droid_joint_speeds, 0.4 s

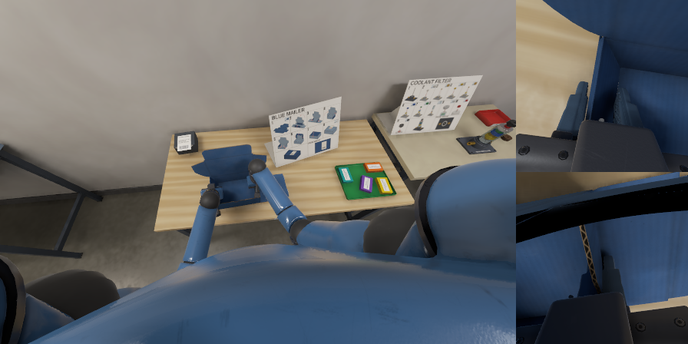R joints -20 9 82 0 -92 19, 468 -76 15, 0 0 -100, 0 -100 0, 6. L joints -17 -10 100 -18 -56 20, 494 150 43, 61 8 -79, 0 -99 -10, 34. Torso joints 752. Base. Head -10 60. Camera 90 -12 861, 49 -9 -87, -18 -98 0

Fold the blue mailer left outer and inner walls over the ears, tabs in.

[0.00, 0.00, 0.01, 0.00, 0.00, 0.00, 1.00, -0.01, -0.01, 0.00, -0.01, 0.02, 0.02, 0.66, 0.000, 0.000, 0.000, 0.000, 0.00, 0.00]
